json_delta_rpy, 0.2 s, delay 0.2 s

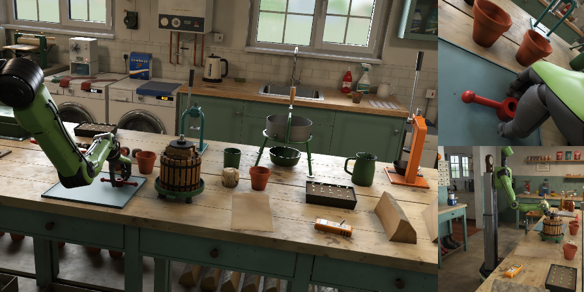R 593 -330 29, 0 0 -100, 89 -46 0, 50, tips 15 14 124, 24 79 126, 7 79 125, -10 40 66. Base. Camera -1048 -606 766, 94 -7 -33, -5 -100 7

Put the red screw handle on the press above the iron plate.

{"arm": {"grip": 0.24, "thumb": {"thumb_x": 0.0, "thumb_y": 4.0, "thumb_z": 0.0}, "index": {"index_x": 0.0, "index_y": -5.7, "index_z": 0.1}, "middle": {"middle_x": 0.0, "middle_y": -4.8, "middle_z": 0.1}}}
